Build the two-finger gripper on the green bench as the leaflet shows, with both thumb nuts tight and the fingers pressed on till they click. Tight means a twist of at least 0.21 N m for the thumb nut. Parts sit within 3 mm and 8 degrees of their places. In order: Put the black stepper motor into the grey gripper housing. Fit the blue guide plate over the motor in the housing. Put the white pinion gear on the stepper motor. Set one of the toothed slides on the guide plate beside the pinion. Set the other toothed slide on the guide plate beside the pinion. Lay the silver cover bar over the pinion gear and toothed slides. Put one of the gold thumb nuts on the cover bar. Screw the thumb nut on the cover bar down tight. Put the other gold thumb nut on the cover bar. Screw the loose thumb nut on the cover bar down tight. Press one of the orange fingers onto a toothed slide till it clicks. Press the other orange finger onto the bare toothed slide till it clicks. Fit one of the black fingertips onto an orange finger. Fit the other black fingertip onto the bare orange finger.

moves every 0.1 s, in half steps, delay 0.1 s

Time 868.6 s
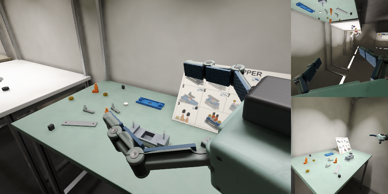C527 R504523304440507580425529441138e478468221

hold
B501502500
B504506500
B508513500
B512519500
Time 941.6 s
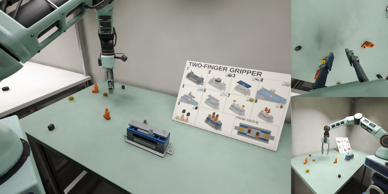C527 R453588447499600499514499401048e468482366

R442530586503482500500
R449530579503484500500
R458528567501486499500
R471524547501490499500
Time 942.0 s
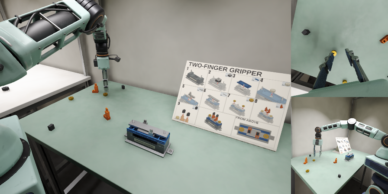C527 R441595465499600499526499403048e456498381

R484518529504494498500
R495510511
R499502504
hold
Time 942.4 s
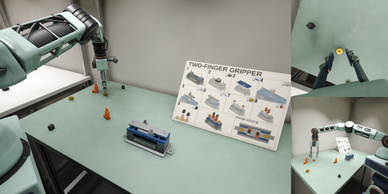C527 R437598470500600500530500405048e449507385

hold
hold
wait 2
R500512500
R500526500
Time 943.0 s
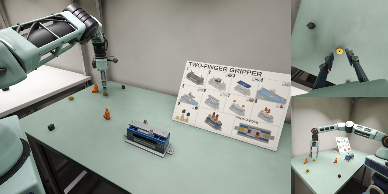C527 R437598470500600501530501405048e449507385

R500534500e507526504
R500530500e506522503
R501522499
R500514500
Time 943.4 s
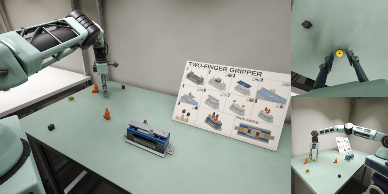C527 R438605470500600501530501405048e449511386

hold
hold
R500500500500500500468
hold
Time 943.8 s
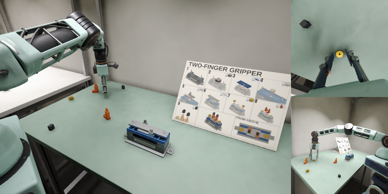C527 R438606470500600501530501405046e449512386

hold
hold
hold
hold
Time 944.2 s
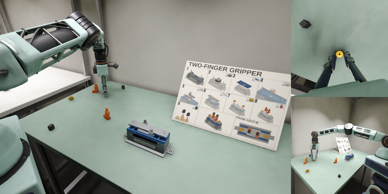C527 R438606470500600501530501405027e449512386

hold
hold
R506482494500496500500
R514468486500492500500
R535462467500486500500
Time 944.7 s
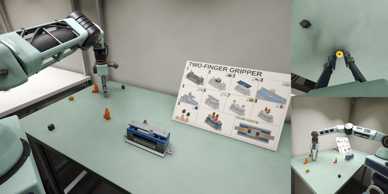C527 R438605470500600501531501405027e450510386

R554466447499478501500
R568470432499474501500
R571474426499474501500e575442442
R571476424497472500500e572452439
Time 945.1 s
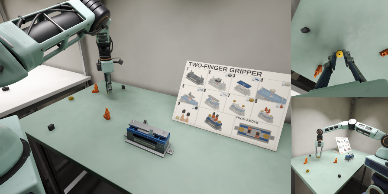C527 R448598460500600501545501411027e462497377

R566478425497472500500
R565480421497472500500
R561480420499472501500
R556478415499472501500
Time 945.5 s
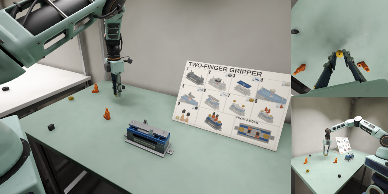C527 R463593443500600501563501422027e476485363

R553478413497474500500e541462426
R549478411497474500500e538466423
R545480410497472500500e531464422
R539480407497472500500e522462419
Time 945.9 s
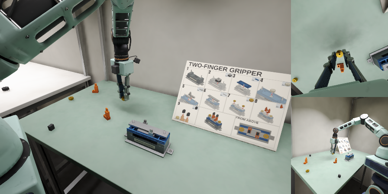C527 R475588424500600501578501437027e485476346

R533480405499474501500e517464416
R530480402499474501500e511464413
R528478402497472500500e505466414
R525482405497472500500e501470415
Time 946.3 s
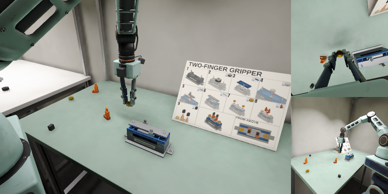C527 R483584402500600502589501455027e489467327

R522486408499474501500e497474419
R520490419499478501500e496480429
R514496436497484500500e496488446
R509504459497490500500
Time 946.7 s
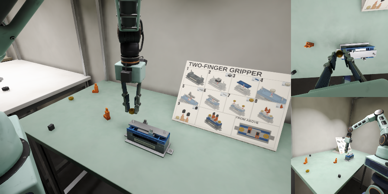C527 R488580382500600502596500473027e488461309

R505506477499494501500
R503504491
hold
hold
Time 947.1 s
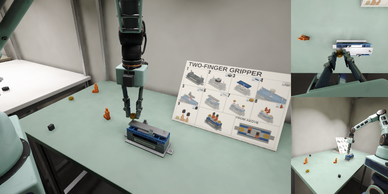C527 R489581376499600501598501478027e488461304

hold
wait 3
R504486510
R510476524
R521494553
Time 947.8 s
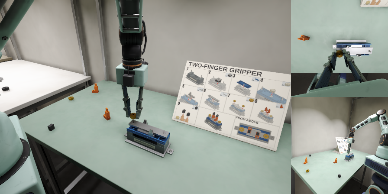C527 R490580377500600501598501478027e488460304

R530524579
R530556579e540560574
R524578565e537566569
R515588539e529560553
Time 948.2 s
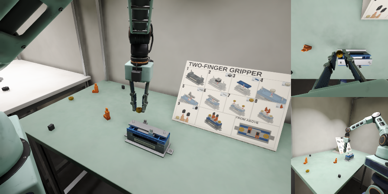C527 R495584391499600500598501478027e494469316

R508586521e522550541
R503566508503500497500e515534525
R501544501e509522514
R499526499
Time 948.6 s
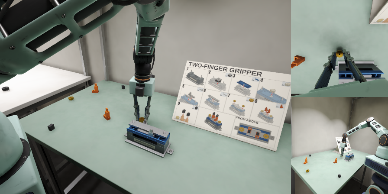C527 R498602397499600500598501478027e500481326

R499516499
R499508499
hold
hold
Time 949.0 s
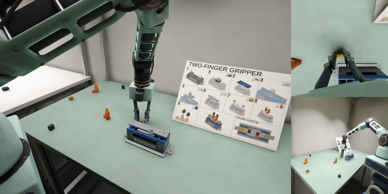C527 R497606397500600501598500478027e500483327

R500502500500500500515
hold
hold
hold
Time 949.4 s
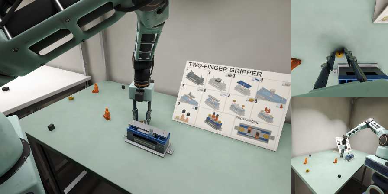C527 R497606397500600501598500478042e500483327

hold
hold
R500488500500500500506
R500474500
R500466500
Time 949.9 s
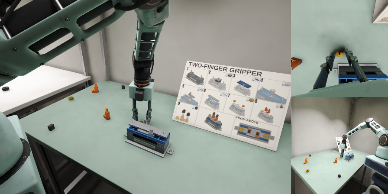C527 R497605397500600501598500478046e500482327

R501466499
R500472500
R500478500
hold
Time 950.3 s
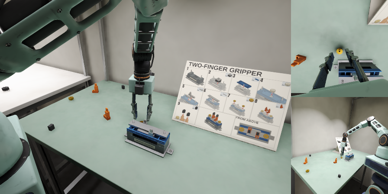C527 R497598397500600501598500478048e498478324

R500498500
hold
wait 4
R500504500
R500506500
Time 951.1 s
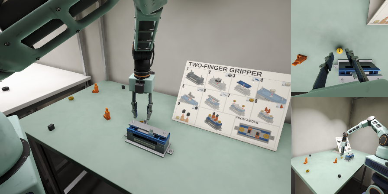C527 R497597397500600501598500478048e498477324

R500506500
hold
hold
hold
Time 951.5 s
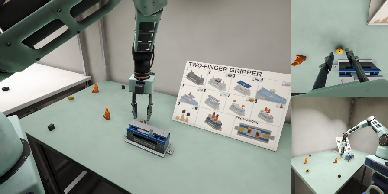C527 R497598397500600501598500478048e498478324

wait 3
R500512500
R500526500e511520505
R500534500e513524507
R500530500e509520508
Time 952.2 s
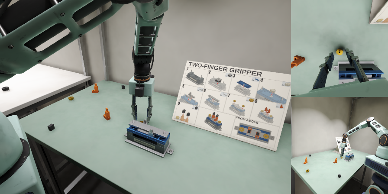C527 R497602397500600501598500478048e499480325

R500522500e503512508
R500512500
hold
R500502500
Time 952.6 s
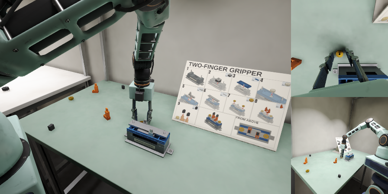C527 R497606397500600501598500478048e500483327

R500500500500500500468
R500500500
hold
hold
hold
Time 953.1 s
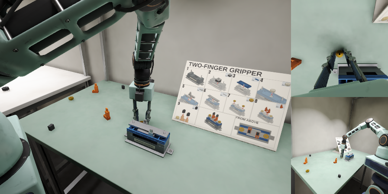C527 R497606397500600501598500478029e500483327

hold
hold
hold
R500482500
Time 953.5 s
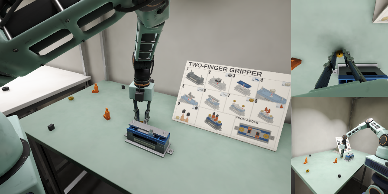C527 R497606397500600501598500478027e500483327

R500462500
R498438496
R496420490
R492414479e478450457
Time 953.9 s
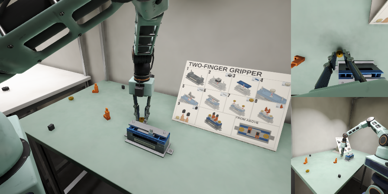C527 R497596397500600501598500478027e497475322

R487420465e476452450
R480440445e472450443
R475462431e470454441
R475482431
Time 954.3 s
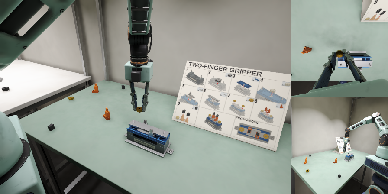C527 R494582389501600501598500478027e492466313

R479498444
R487508465
R493512482
hold
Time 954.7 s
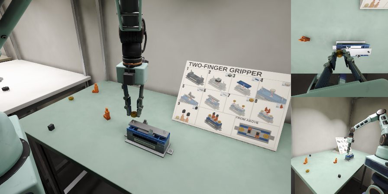C527 R490580377500600501598500478027e487460304

R499502499
hold
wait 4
R500506500
R500512500
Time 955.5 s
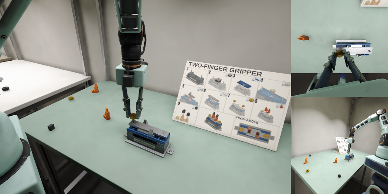C527 R490581376500600501598500478027e488460305

R500512500
R500512500
R500514500
R500516500
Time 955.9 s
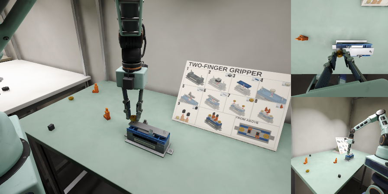C527 R490584376500600501598500478027e488461306

hold
hold
hold
Re483486514
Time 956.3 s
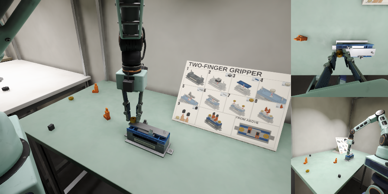C527 R489586376500600501598500478027e489462306

Re461468532
Re448462539
Re447464541
Re450470541
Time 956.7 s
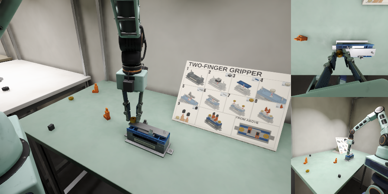C527 R489586376500600501598501478027e482456311

Re453476541
Re456480538
Re457484536
Re458486535
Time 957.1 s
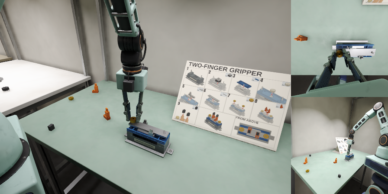C527 R489586376500600501598501478027e470450321

Re469490526
hold
hold
R501502499500542500500
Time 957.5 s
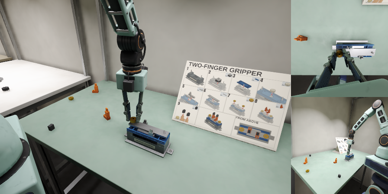C527 R489586376500600501598500478027e466448324

R501502499500584500500
R501502499500600500500
R501502499499602501500
R501502499499600501500
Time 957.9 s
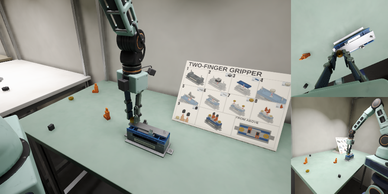C527 R490586376500600501569501428027e463448327

R500502500500602500500
R500502500499600499500
R501502499500600500500
R501502499500602500500
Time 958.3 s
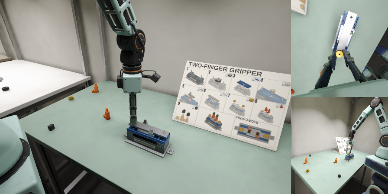C527 R490586376500600501500501400027e458447331

R501502499499602501500
R500500500500600500500
R500500500499598499500
R500500500497600500500
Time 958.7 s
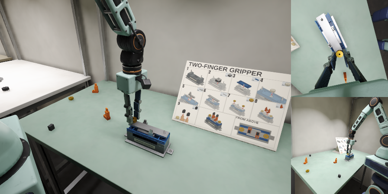C527 R490586376500600501431501428027e454447335

R501500499499596501500
R501500499500576500500
R501500499500552500500
R501500499500528500500
